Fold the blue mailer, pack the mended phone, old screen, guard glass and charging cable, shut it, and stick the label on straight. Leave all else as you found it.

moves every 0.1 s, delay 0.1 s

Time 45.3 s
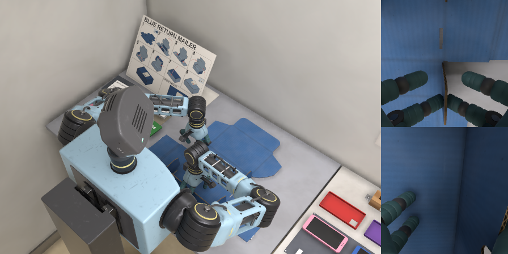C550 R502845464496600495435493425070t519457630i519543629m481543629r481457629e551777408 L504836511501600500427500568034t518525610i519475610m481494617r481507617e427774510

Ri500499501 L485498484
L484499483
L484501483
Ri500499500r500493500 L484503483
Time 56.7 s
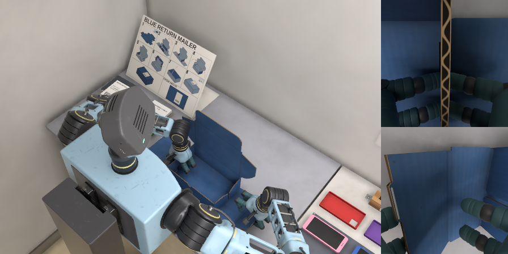C550 R549839440471592528433460562034t519474610i519525609m481525609r481474610e566764353 L489850495500600500427500568000t518506606i519493606m481495606r481507606e415779508

R481464516504500505500
R479467518504500505500
R477469520505500505500
R475473522506499506500 L498503499
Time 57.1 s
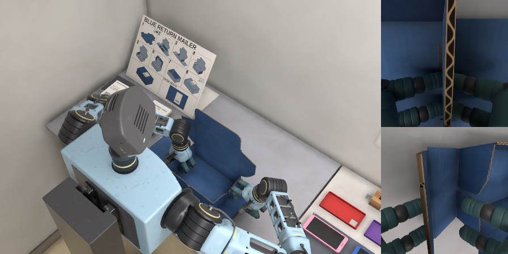C550 R543828446466589532435453561034t519475609i519525609m481525609r481475609e566763354 L489850495500600499427500568000t518506606i519493606m481495607r481507607e415779508

R473476523507499508500
R473479524508500509500
R473481524510500511500
R473485524512500513500 Lm500516485r500484485
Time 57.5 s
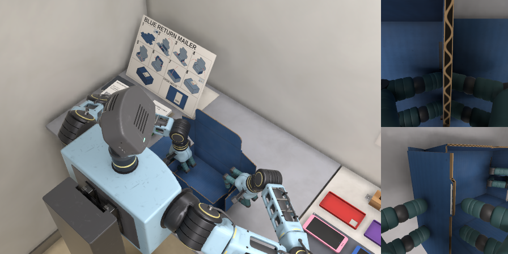C550 R535820453458582539440443556033t519475609i519525609m481525609r481475609e567764357 L489850495500600499427500568000t518506606i519493606m481495607r481507607e415779508

R474488523515500516500
R476491521517500518500 L498504499
R480494518518500518500 L498505499
R488501510517500517500t500500501e491513494 L498507499
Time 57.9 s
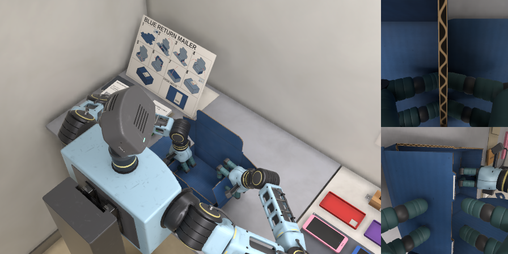C550 R527816461444565551452424544033t519475609i519525609m481525609r481475609e565769357 L489850495499600499427500568000t518506606i519493606m481495607r481507607e415779508

R498510501515501516500r500500501 L498509499
R507519493509501509500 L497510499
R512526489500501500500 L497511499
R512527489492500491500t500498501 L497511499m500516487r500484487
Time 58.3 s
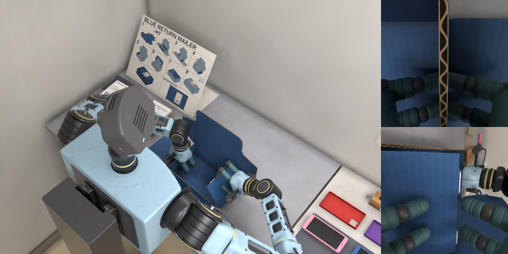C550 R527820460437552558462414535032t519477609i519525609m481525609r481475610e562772354 L489850495500600500427500568000t518506606i519493606m481495606r481507606e416779508

R509526490486500486500
R504524495484500483500
R498523501485500483500t500497502
R496522504485500483500t500498501
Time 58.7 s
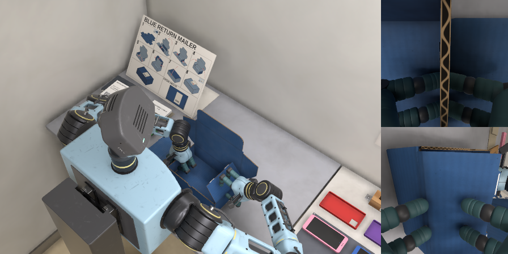C550 R530829457447569549449428547034t519475610i519525609m481525609r481476610e564771357 L489850495500600500427500568000t518506606i519493606m481495606r481507606e416779508

R496518504484500483500r500499500
R498516502483501482500t500501499
R499515502482501481500i500500501r500499500
R500514501482501480500 L497510499
